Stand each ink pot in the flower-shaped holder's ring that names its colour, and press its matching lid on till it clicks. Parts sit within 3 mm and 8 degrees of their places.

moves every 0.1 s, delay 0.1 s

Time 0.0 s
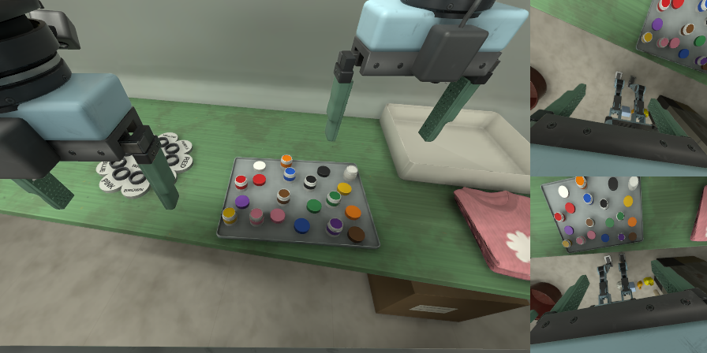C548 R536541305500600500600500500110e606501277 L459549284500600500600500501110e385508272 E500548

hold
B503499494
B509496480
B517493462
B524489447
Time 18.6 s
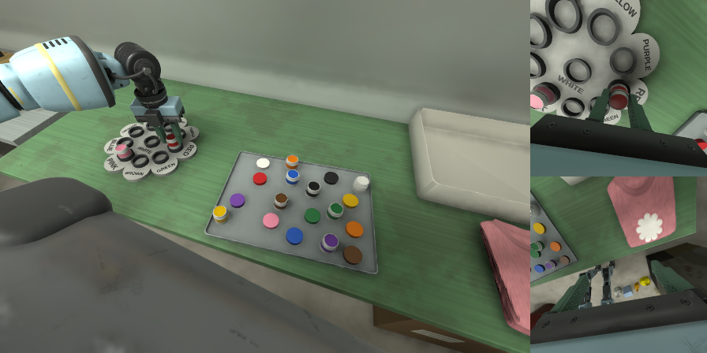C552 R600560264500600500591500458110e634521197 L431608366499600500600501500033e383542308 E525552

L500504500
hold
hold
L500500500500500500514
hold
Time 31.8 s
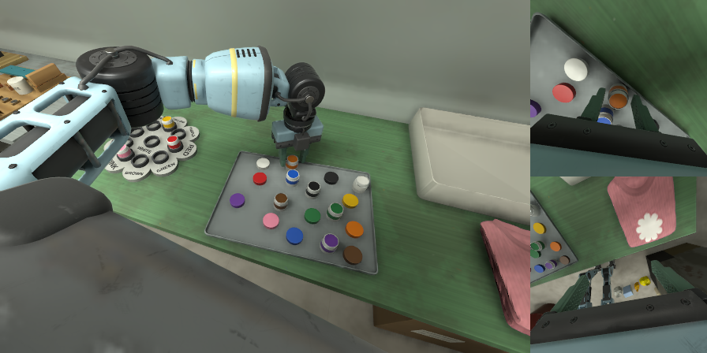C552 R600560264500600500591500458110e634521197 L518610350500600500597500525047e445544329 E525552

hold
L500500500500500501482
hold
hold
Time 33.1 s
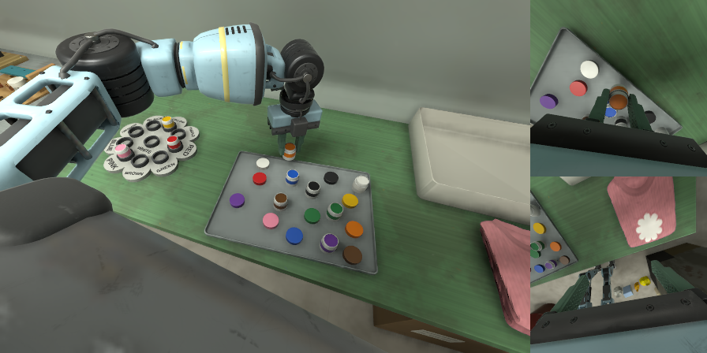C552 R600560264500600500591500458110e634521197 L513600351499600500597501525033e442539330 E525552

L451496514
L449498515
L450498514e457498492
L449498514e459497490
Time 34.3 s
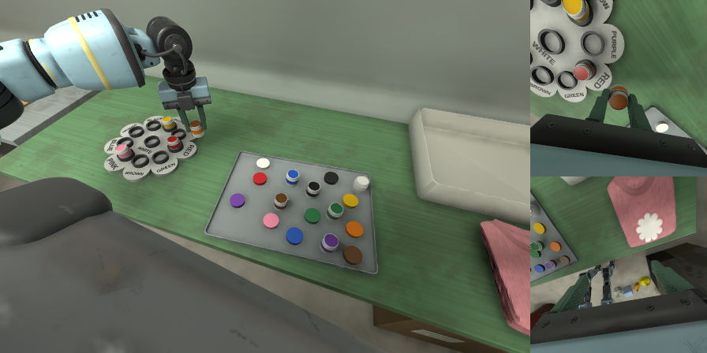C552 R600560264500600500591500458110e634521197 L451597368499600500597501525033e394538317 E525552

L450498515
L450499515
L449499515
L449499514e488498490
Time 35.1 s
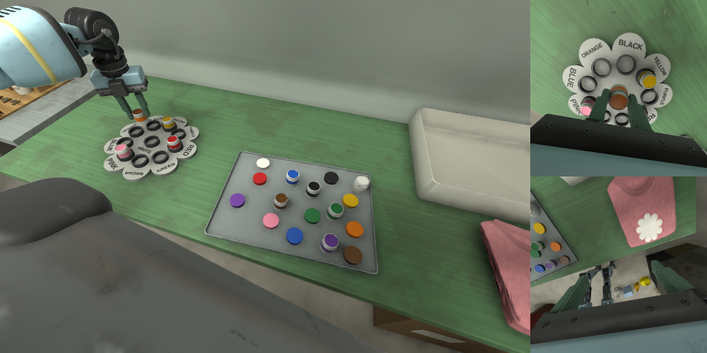C552 R600560264500600500591500458110e634520197 L405595380499600500597501525033e382538308 E525552

L475505508
L485505505
L492502503
L497500501
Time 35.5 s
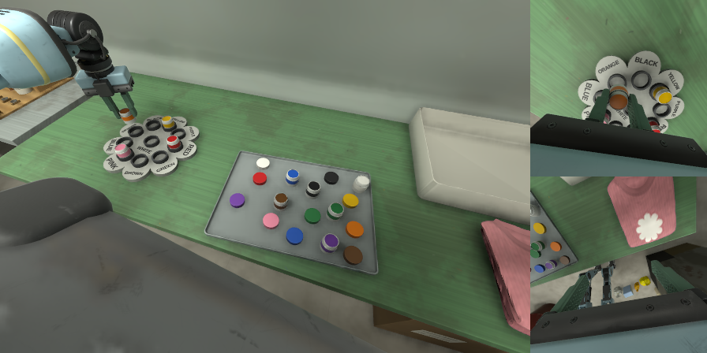C552 R600560264500600500591500458110e634520197 L396597383499600500597501525033e382539307 E525552

hold
L500500500
hold
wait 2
L500505500
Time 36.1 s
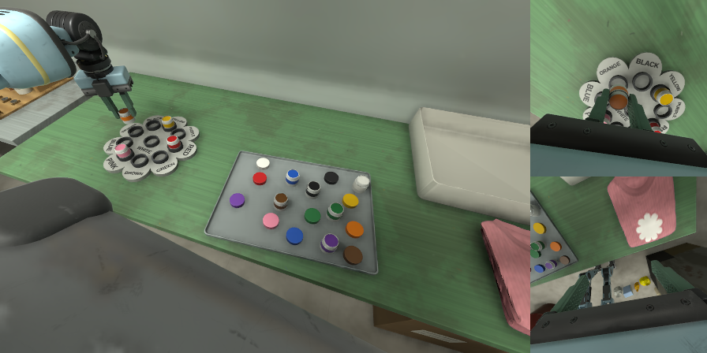C552 R600560264500600500591500458110e634521197 L395597383499600500597501525033e382539308 E525552

L500511499500499499500
L500517499
L500519500500500500500
L500517500
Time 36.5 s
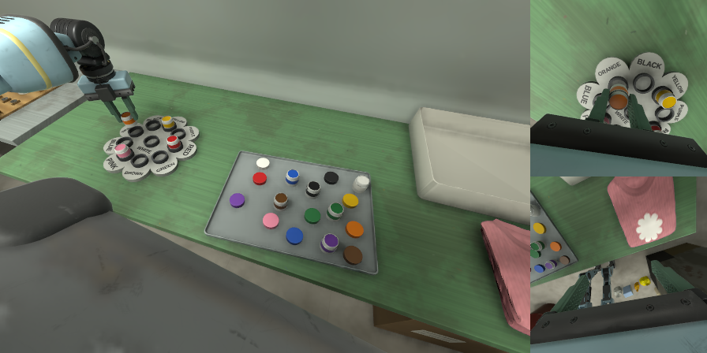C552 R600560264500600500591500458110e634521197 L395601383499600500597501526033e382540307 E525552

L500513500
L500510500
L500509500
hold
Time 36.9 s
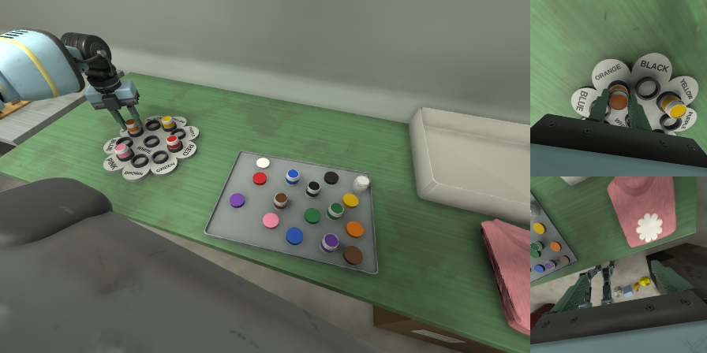C552 R600560264500600500591500458110e634521197 L395608383499600500597501526033e382542308 E525552

hold
L500501500500500500514
hold
hold
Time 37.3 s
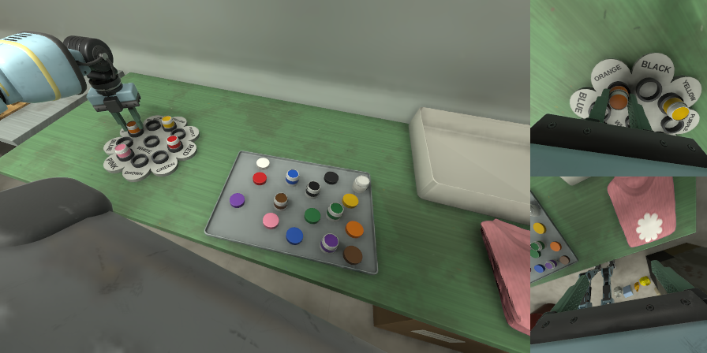C552 R600560264500600500591500458110e634521197 L395609383499600500597501526033e382543308 E525552

hold
L500499500
L500494500
L500488500
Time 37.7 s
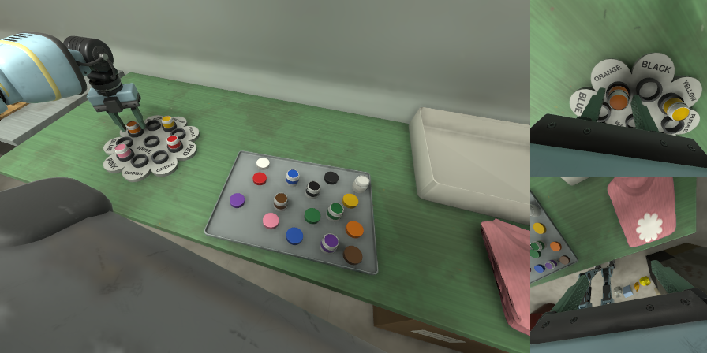C552 R600560264500600500591500458110e634521197 L395609383499600500597501526047e382543308 E525552

L503480499
L509476496
L523482491
L537492485
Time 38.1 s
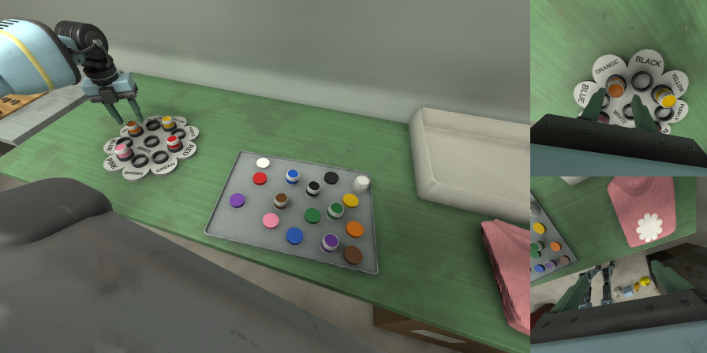C552 R600560264500600500591500458110e634521197 L397601382499600500597501526047e381541307 E525552

L545498482e499496499
L548499481
L550500480
L550501480
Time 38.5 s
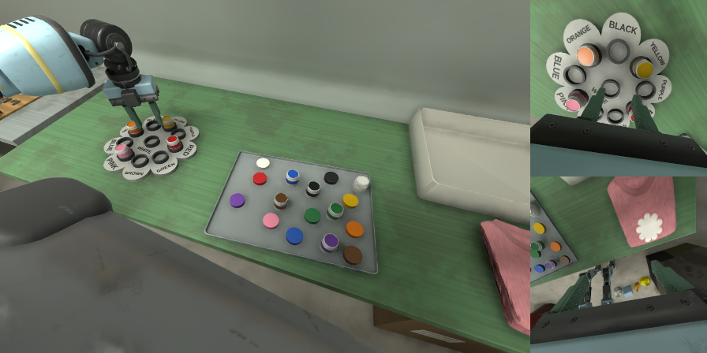C552 R600560264500600500591500458110e634521197 L415599375499600500597501526047e381539307 E525552

L550500481
L550500480
L549501480e515497512
L549500480e520496515
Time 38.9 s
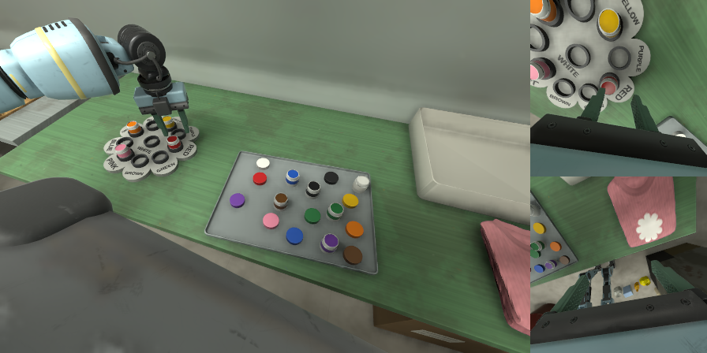C552 R600560264500600500591500458110e634521197 L437599367499600500597501526047e385540311 E525552

L550500481e523497516
L550500480
L549501480
L549500480
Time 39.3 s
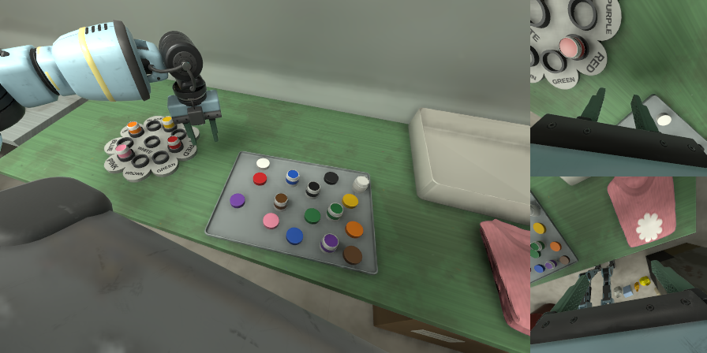C552 R600560264500600500591500458110e634521197 L458600359499600500597501526047e394539317 E525552

L550500480
L549500481e535497515
L549501481e537496514
L549500481
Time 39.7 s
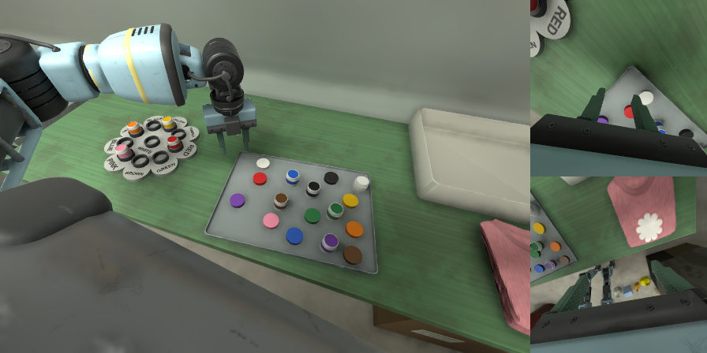C552 R600560264500600500591500458110e634521197 L482600350499600500597501526047e408539324 E525552

L549500480
L549500480
L546502482
L541504484
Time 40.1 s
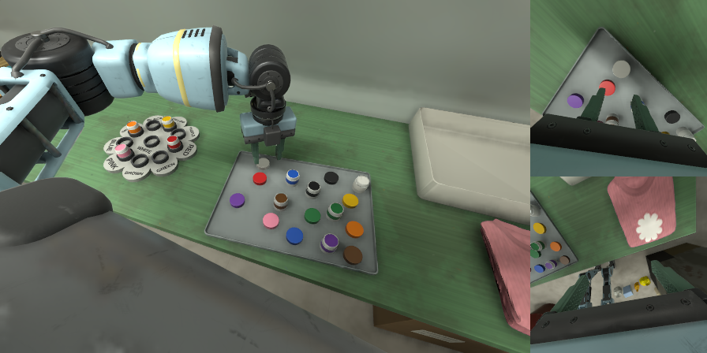C552 R600560264500600500591500458110e634521197 L503600341499600500597501526047e426538329 E525552

L532506487
L524508491
L515507494
L508504497
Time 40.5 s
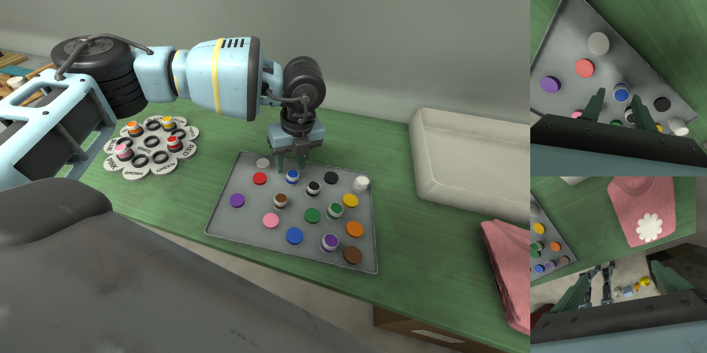C552 R600560264500600500591500458110e634521197 L515602337499600500597501526047e439540330 E525552

hold
hold
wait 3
L500505500
L500509500499500500500e501501500
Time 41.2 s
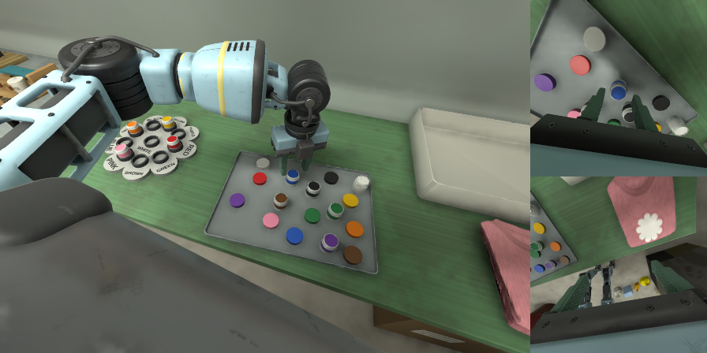C552 R600560264500600500591500458110e634521197 L517603336499600500597500526047e441540330 E525552

L500513500
L500513500
L500512500
L500509500
